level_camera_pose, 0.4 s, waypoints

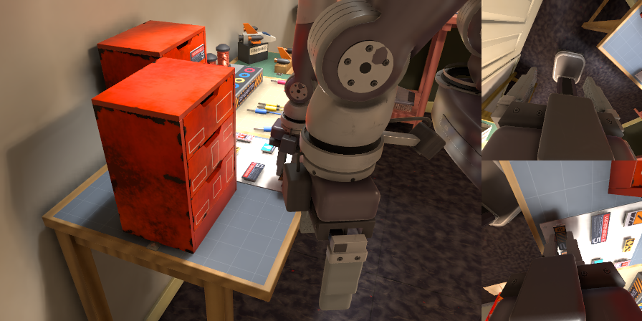R 106 544 759, -9 100 3, -92 -10 38, 21. L 86 320 289, 0 100 0, -6 0 100, 94. Base. Camera 591, 0 56 83, 100 1 0
R526636440491600503408490538021 L521580322500600500494500600094 B500500500

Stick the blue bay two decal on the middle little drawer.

R526632438473596508412472537011
